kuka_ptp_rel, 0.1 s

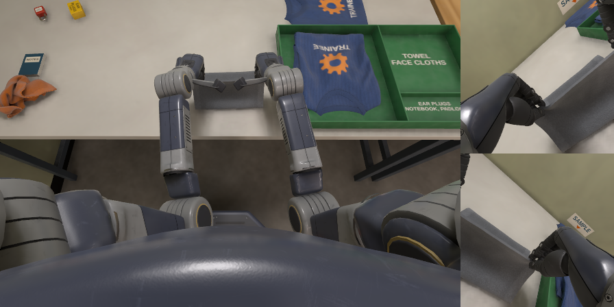R joints -22 16 11 85 -8 -49 7, 589 -96 118, 26 3 -96, 96 10 27, 0, tips 16 40 126, 23 52 126, 3 50 125, -13 47 122, -28 49 110. L joints -60 26 65 86 -11 -46 -17, 583 98 118, 26 -3 -96, -96 10 -26, 0, tips 14 -39 125, 22 -51 126, 2 -48 126, -13 -47 122, -28 -49 109. Torso joints 684. Base. Head 0 69. Camera 90 -1 719, 36 0 -93, 0 -100 0

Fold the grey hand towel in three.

R: PTP_REL {A1 0.72, A2 2.80, A3 0.12, A4 -3.13, A5 0.46, A6 -1.80, A7 -1.07}
R: GRIP(0.5)
L: PTP_REL {A1 3.07, A2 2.86, A3 -1.08, A4 -3.08, A5 -2.00, A6 -1.30, A7 -1.01}
